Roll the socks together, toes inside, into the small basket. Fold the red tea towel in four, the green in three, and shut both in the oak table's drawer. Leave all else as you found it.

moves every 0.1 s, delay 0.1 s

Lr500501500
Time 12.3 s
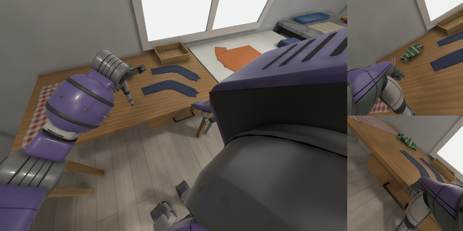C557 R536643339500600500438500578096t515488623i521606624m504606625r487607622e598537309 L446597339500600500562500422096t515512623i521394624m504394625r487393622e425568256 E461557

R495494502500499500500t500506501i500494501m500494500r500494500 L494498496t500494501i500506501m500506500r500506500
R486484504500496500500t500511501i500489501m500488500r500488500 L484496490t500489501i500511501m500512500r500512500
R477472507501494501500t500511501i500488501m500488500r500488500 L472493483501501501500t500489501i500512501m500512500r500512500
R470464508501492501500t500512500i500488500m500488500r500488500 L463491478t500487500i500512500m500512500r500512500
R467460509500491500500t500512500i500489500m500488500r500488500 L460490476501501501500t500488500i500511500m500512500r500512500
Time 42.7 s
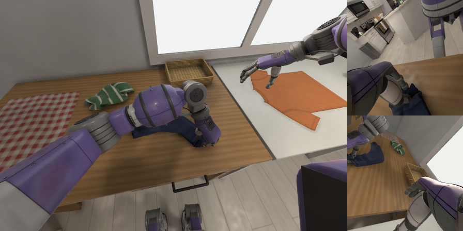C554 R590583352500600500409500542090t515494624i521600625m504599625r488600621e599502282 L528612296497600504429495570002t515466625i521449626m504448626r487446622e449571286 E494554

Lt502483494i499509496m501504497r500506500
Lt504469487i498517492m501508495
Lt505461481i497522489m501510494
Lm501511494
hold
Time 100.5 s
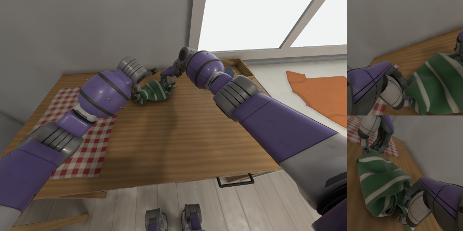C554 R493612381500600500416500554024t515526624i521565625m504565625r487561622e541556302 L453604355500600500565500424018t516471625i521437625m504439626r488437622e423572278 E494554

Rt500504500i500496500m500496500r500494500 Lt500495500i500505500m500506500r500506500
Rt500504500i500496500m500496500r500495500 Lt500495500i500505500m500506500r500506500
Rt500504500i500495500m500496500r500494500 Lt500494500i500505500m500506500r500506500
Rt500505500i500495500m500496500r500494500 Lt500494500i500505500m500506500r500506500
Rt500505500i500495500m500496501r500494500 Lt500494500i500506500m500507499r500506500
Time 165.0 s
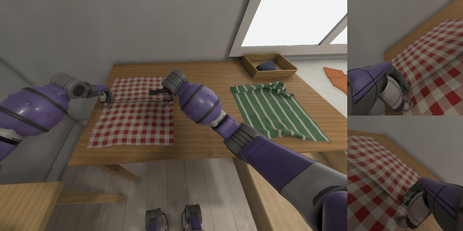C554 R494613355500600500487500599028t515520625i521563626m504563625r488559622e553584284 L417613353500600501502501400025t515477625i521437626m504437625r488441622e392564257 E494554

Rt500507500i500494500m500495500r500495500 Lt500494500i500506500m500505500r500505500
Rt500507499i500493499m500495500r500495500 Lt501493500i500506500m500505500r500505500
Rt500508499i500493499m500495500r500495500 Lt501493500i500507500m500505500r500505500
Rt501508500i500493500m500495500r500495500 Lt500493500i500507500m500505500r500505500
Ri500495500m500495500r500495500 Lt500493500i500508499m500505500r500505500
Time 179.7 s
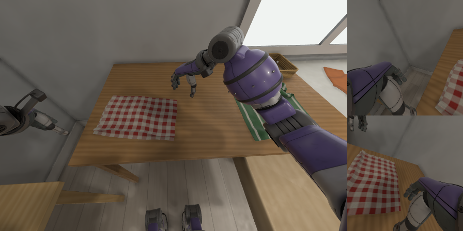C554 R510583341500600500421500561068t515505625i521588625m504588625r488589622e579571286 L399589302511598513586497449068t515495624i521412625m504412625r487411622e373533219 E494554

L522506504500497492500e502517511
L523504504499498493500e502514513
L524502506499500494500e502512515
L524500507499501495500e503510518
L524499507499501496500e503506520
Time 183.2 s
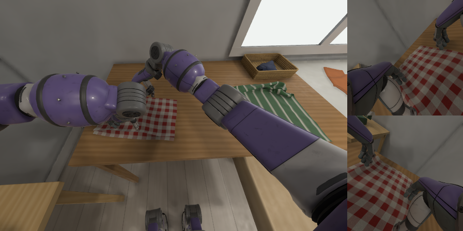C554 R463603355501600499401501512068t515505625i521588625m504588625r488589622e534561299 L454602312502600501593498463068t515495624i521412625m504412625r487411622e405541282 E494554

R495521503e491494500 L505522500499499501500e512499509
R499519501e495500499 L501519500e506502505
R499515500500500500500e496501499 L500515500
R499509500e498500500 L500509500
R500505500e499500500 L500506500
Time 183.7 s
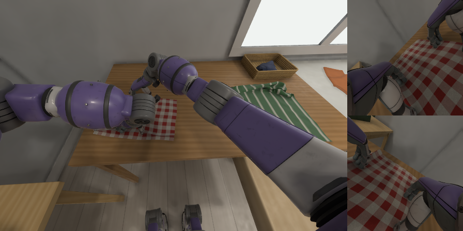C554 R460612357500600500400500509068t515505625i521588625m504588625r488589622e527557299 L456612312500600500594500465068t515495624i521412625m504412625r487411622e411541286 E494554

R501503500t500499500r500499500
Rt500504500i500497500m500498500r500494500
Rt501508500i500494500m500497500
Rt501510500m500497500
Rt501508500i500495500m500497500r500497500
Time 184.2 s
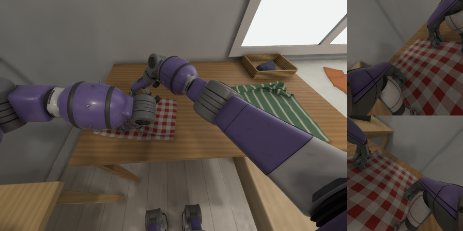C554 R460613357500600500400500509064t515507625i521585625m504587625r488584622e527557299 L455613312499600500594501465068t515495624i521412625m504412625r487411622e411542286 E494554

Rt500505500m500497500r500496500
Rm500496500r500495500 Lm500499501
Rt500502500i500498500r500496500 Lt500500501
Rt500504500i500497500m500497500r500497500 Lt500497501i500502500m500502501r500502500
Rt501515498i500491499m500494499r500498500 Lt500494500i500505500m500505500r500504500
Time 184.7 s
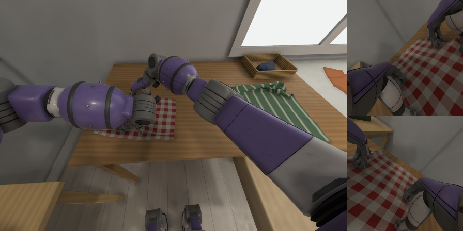C554 R460612357500600500400500509056t515511625i521582625m504582625r488579622e527557299 L455612312499600500594501465068t515495625i521412625m504412625r487411622e411542286 E494554

Rt502529495i499484498m500491499r500498500 Lt500497500r500504500
Rt503537490i499478496m500488498r500497500 Lt500497500i500505500m500505500r500505500
Rt503531490i499480496m500487498r500493500 Lt500496500i500505500m500505500r500505500
Rt502520492i500483496m500487498r500490500 Li500505500r500505500
Rt501511496i500487497m500489499r500489500 Li500505500m500505500r500505500
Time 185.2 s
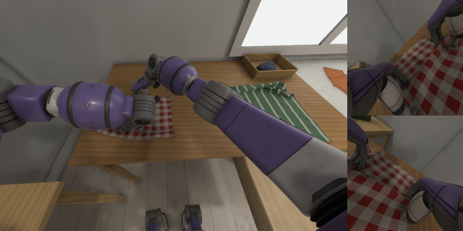C554 R460613357500600500400500509004t517546617i520562623m504567623r488573622e527557299 L456612312500600500594500465060t515492625i521417625m504417625r488418622e411542286 E494554

Rt501511496i500486496m500491499r500491500 Lt500496500i500505500m500505500r500505500
Rt501513494i500485495m500492499r500493499 Lt500496500i500505500r500505500
Rt501515493i499483494m501492498r500494499 Lt500495500i500505500m500505500r500505500
Rt501516493i499482494m501492498 Li500505500r500506500
Rm501491497r500496500 Lt500495500i500505500m500504500r500506500
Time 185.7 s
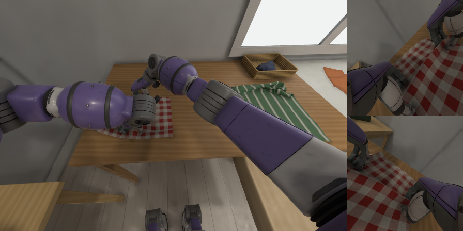C554 R460613357500600500400500509000t518546618i520561624m504560624r488560621e527557299 L456612312500600500594500465051t515488625i521421625m504422625r488425622e411542286 E494554

Rt501517492i500481493 Lt500495500i499505500m500504500r500506500
Rt501519491i500480493m500490497r500497500 Lt500495500i499505500m500504500r500506500
Ri500480492 Lt501495500i499505500m500504500r500506500
Rt501520490i499479492m500489496r500498500 Lt501494500i500505500m500504500r500506500
Rr500498500 Li500506500m500504500r500506500
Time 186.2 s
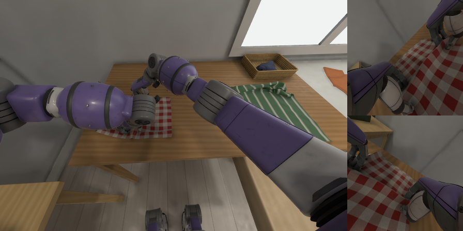C554 R459612357499600500400499509000t518545620i522560625m504559625r488556621e527557299 L456612313500600501594500465042t515483625i521425626m504427625r488434622e411542286 E494554

Lt500494500i500506500m500504501r500506500
Rt502521489i500478491m501489495 Lt500494500i500506500m500504501r500506500
Rr500499500 Lt500494500i499507500m500505500r500506500
Lt500494500i499507500m500506500r500506499
Rt499522489r500499500 Lt500493500i499507500m500506500r500506499
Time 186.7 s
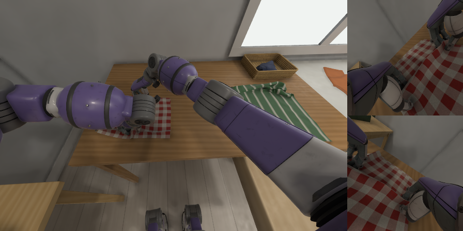C554 R460612357499600500400499509000t521545620i527559625m504557624r488554621e527557299 L455612313500600501594500465030t515477625i521430626m504433625r487443622e411542286 E494554

Rt499523489i493480492 Lt500493500i500508500m500505500r500506500
Rr500499500 Lt500493499i500508499m500506499r500505500
Rt499523488m500491496 Lt500493500i500509499m500506500r500505500
Rt499524488i492479491m500490496r500498500 Lt500494500i500503499m500505500
Lt500494500m500505500
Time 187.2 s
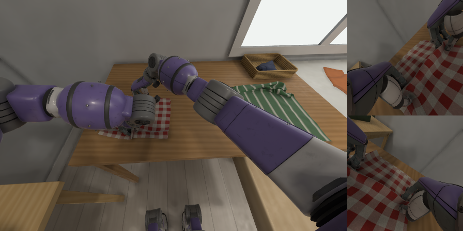C554 R460612357499600500400499509000t521545621i527559626m504556624r488553621e527557299 L455612313500600501594501465013t514468625i521439626m504442625r487451622e411542286 E494554

Rt499524487i494478490 Lt501493500m500506500
Rt501524487i498475489m501491496r500499500 Lt501493500
Lt501493500m500506500
Ri503475490 Lt500491499m500501499
Lt502484495i499507498m500505498r500497500
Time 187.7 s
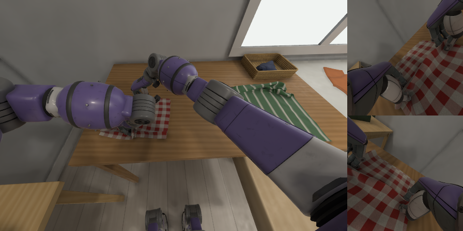C554 R460612357499600500400499509000t523546621i522561626m504552623r488551621e527557299 L456612313500600500594500465005t515463626i521439625m504447626r487453622e411542286 E494554

Rr500499500 Lt503471487i499515495m501509495
Rt498524487i499474489 Lt505461478i499521491m501513493
Lt505463479
Lm501513494
Lt505464480i497517492
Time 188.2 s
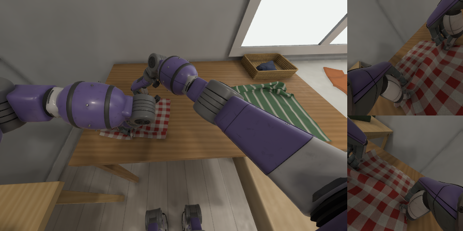C554 R459612357499600500400499509000t521546621i518561626m504551623r488550621e527557299 L456612312500600500594500465000t515459625i523443625m504446626r487450621e411542286 E494554

hold
R501504501
hold
R501503501 L500503499
R501497501 L500496499
R501488501e509493505 L500487500
R500477500m501494497e513487509 L500477501e499479503
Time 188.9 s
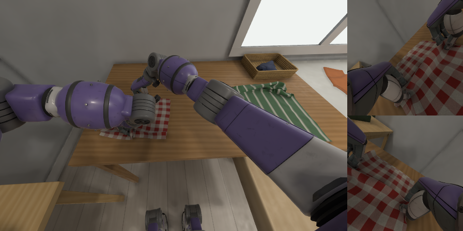C554 R460611357500600500400500509000t521546621i518561626m504551623r488550621e528556299 L456611312500600500594500465000t515459625i522443624m505445626r487449622e411542285 E494554

R500471499t499524487e512485508 L500471500e501466505
R500473499 L500473500e503465504
R500480499 L500480500e502473502
R500490499500500499500 L500489501499499500500e501484501
R500497500
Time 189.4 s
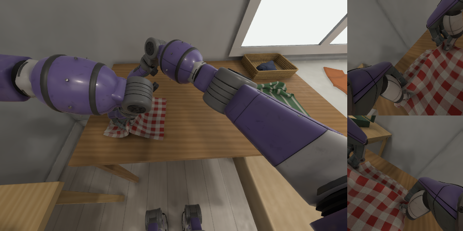C554 R460598356500600500400500509000t521547621i518561626m504551623r488550621e533550303 L456598312500600500594500465000t515459625i522443624m505445626r487449622e411527287 E494554

hold
hold
hold
R501490500500502501500 L499490500500502500500e500487499
R503479499500503501500 L497478500500504500500e497475496
R505468499500504500500 L496468500501505501500e495468494
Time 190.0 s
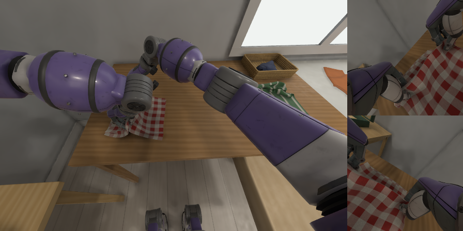C554 R460597356500600500401500510000t521547621i518561626m504551623r488550621e534549303 L456596312500600499594500465000t515459625i522443624m505445626r487449622e412524287 E494554

R506461499499506500500e507491504 L496462501501506501500e496462490
R508461498500509501500e520487505 L497461503500510501500e494465487
R513464497501511502500 L498463506500514501500e492474486
R521470496501514502500 L501470509502518502500e492481487
R527475494501517503500 L503477511503520503500
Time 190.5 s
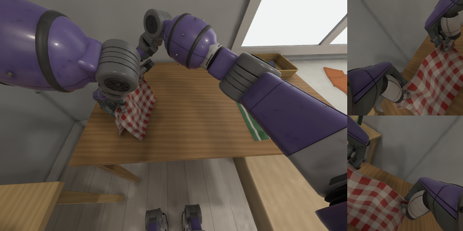C554 R464578355499600501403499524000t521547621i518561626m504551623r488550621e544543306 L454577314499600501586501450000t515459625i522443624m505445626r487449622e408507281 E494554

R531484493502519503500 L504484512502521504500
R533490493503520504500 L505488512502521504500
R533492493503519504500 L505491512503522503500
R532493493502519503500 L506493512503522503500
R531494492502519503500 L506494512503521503500
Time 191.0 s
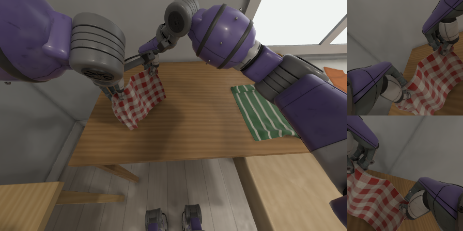C554 R480568352494600508417491555000t522547621i518561626m504551623r488550621e567544303 L456568320494600507560509421000t515459625i522443624m505445626r487449622e404502277 E494554

R531494492503519503500 L507495513503521503500
R531495491503519503500 L508495513503521503500
R530496491502518503500 L509495513503521503500
R529497490502517502500i502473489e522498489 L511496513504521502500
R527498489503516501500 L513498514504521501500
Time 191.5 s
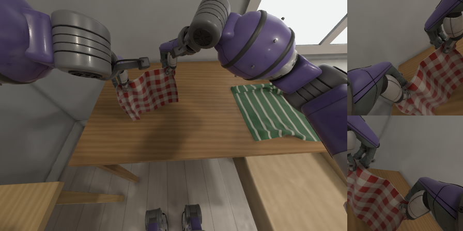C554 R497565348492598515442483580000t522547621i518561626m504550623r488550621e583546297 L460565328492599515524516404000t516459625i522443624m505445626r487449622e400503273 E494554

R527499488503516500500r500499500 L516499515503522501500
R527500487503516500500m501494497 L518500515503521501500
R523500489502514500500t498525486 L515500513503517501500
R517501492502510500500 L511500509503512500500e501502501
R509501496501506499500 L506500505501506500500e500498500
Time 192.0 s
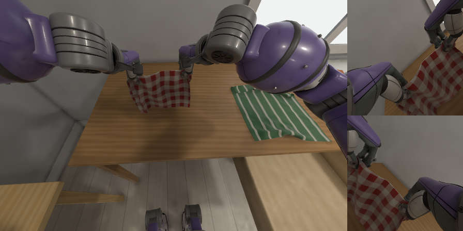C554 R511565341496597523468477592000t523546621i519560627m505550623r488549621e592547291 L468565335496597523487522403000t516458625i522443624m505445626r487449622e398506273 E494554

L502500501500502500500
hold
hold
hold
hold
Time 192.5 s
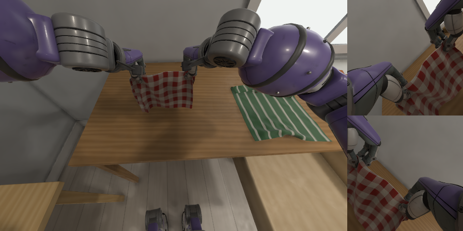C554 R514565340498597524472476593000t523547621i519561627m505550623r488549621e593547290 L470565337497597524481523405000t516458625i522443624m505445626r487449622e398506273 E494554

hold
hold
hold
hold
hold
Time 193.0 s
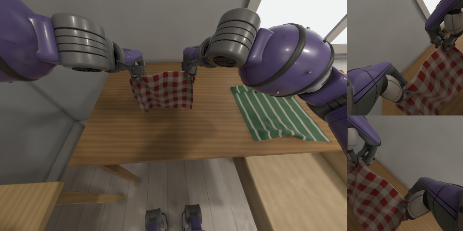C554 R514565340498597524472476593000t523547621i519561627m505550623r488549621e593547290 L470565337497597524481523405000t516458625i522443624m505445626r487449622e398506273 E494554

hold
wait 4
B498499500
B490498499
B479495498
L501498497501500500500 B468492497
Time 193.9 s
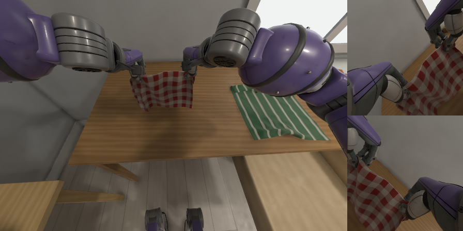C554 R514565340498597523472477593000t523547621i519561627m505550623r488549621e592546290 L470565336498597524481523404000t516458625i522443624m505445626r487449622e398506273 E494554

B459489496
B451487495
B443485494
B438484494
B435484493
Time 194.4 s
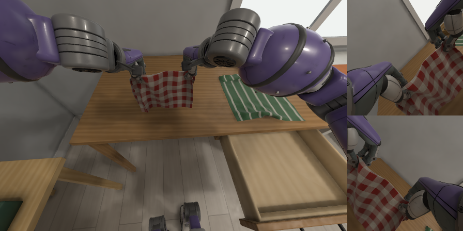C554 R514565340498597524472477593000t523547621i519561627m505550623r488549621e591547293 L470565337498597524481523405000t516458625i522443624m505445626r487449622e397506275 E494554

R500499499 B436484493
B439484494
B442485495
B447487495
B456489495
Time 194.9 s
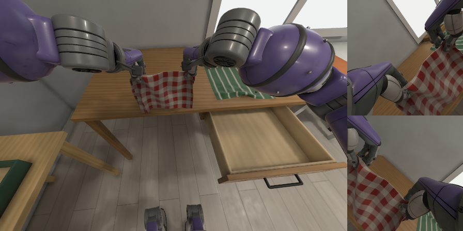C554 R514565340498597524472476593000t523547621i519561627m505550623r488549621e591547294 L470565337497597525481524405000t516458625i522443624m505445626r487449622e397506276 E494554

B465491496
B475493497
B486496499
hold
B500498500
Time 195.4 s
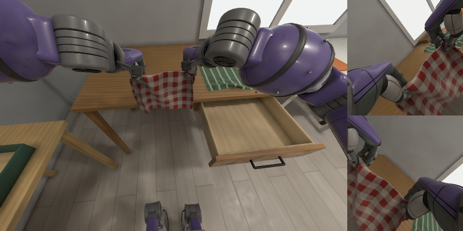C554 R514565340498597524472476593000t523547621i519561627m505550623r488549621e592547291 L470564337497597525481524405000t516458625i522443624m505445626r487449622e398506273 E494554

L499501502 B501495500
B499491500
B498488500
B497485500
B497483500
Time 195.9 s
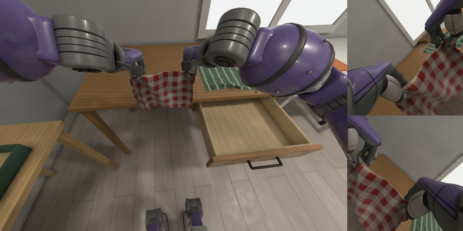C554 R514565340498597524472476593000t523547621i519561627m505550623r488549621e592547291 L470565337498597525481524405000t516458625i522443624m505445626r487449622e398506273 E494554

B497481500
B497478500
B497475500
B496473500
B496471500
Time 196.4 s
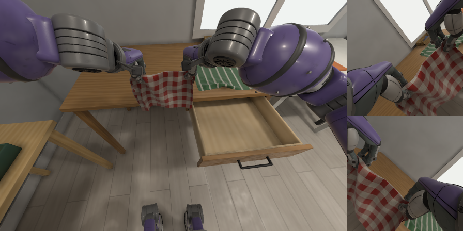C554 R514565340498597524472476593000t523547621i519561627m505550623r488549621e591547290 L470565337498597525481524405000t516458625i522443624m505445626r487449622e397506273 E494554

B496469500
B496467500
B495465500
B495465500
B495463500
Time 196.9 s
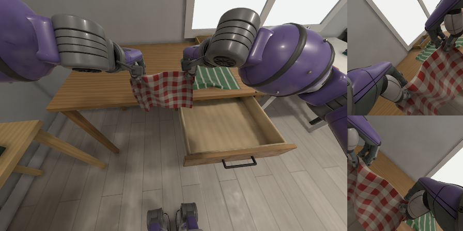C554 R514565340498597524472477593000t523547621i519561627m505550623r488549621e590547290 L470565337497597525481524405000t516458625i522443624m505445626r487449622e396506273 E494554

B495462499
B494461499
B494461500
B495460500
B495460500
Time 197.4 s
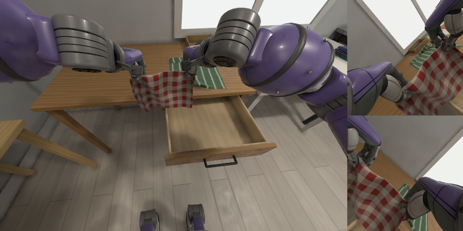C554 R514565340498597524472476593000t523547621i519561627m505550623r488549621e590547291 L470565337498597525481524405000t516458625i522443624m505445626r487449622e396506273 E494554

B495461500
B495461500
B495462500
B495462500
B495464500
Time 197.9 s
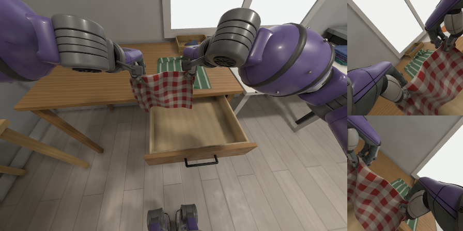C554 R514565340498597524472476593000t523547621i519561627m505550623r488549621e590547290 L470565337498597525481524405000t516458625i522443624m505445626r487449622e396506273 E494554

B495466500
B495466500
B495468500
B496470500
B496472500
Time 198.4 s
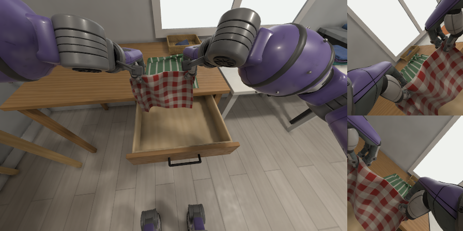C554 R514565340498597524472476593000t523547621i519561627m505550623r488549621e591547290 L470565337497597525481524405000t516458625i522443624m505445626r487449622e397506273 E494554

B497474500
B497476500
B497479500
B497482500
B498485500
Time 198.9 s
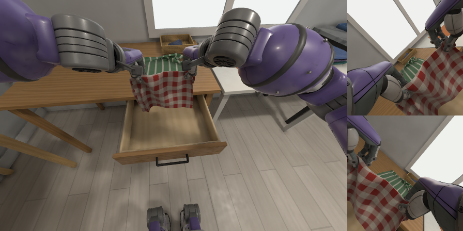C554 R514565340498597524472476593000t523547621i519561627m505550623r488549621e591547290 L470565337497597525481524405000t516458625i522443624m505445626r487449622e397506273 E494554

B499488500
B499491500
B499493500
hold
hold
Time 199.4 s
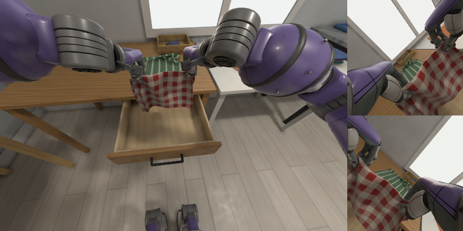C554 R514565340498597524472476593000t523547621i519561627m505550623r488549621e592547290 L470565337497597525481524405000t516458625i522443624m505445626r487449622e398506273 E494554

hold
hold
hold
hold
hold
